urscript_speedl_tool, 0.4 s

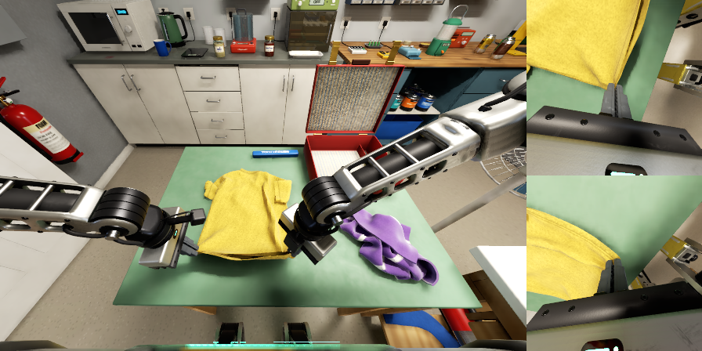R 76 445 148, -11 99 -5, 61 3 -79, 2. L -175 446 148, 21 98 4, -1 5 -100, 2. Base. Head 0 49. Camera 526, 0 75 66, 100 0 0

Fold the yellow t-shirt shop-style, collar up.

speedl(in_tool([-0.037, 0.062, 0.089, -0.08, -0.04, -0.19]), a=5) # right
rq_move(255) # right
speedl(in_tool([-0.017, 0.081, 0.081, -0.07, 0.00, -0.02]), a=5) # left
rq_move(251) # left
set_base([0.000, 0.000, 0.000])
set_head([0.00, 0.00])
